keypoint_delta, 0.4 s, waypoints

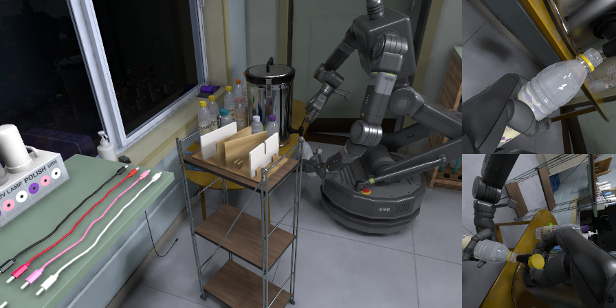R 352 706 1501, -46 86 21, -42 0 -91, 23, tips 14 28 124, 24 66 125, 5 67 125, -10 43 56, -22 42 51. L 361 925 1512, 27 8 96, 92 -32 -23, 28, tips 17 -19 124, 24 -72 128, 4 -52 117, -13 -56 119, -28 -88 109. Base. Camera 1278, -3 51 86, 100 6 0

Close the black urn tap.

R500500500495500486507500513t503518495i499491498m501491496r500500500l501499500 L500498500488507503514498497t500493501i499502499m501503498r500500500l502500500 B500500500
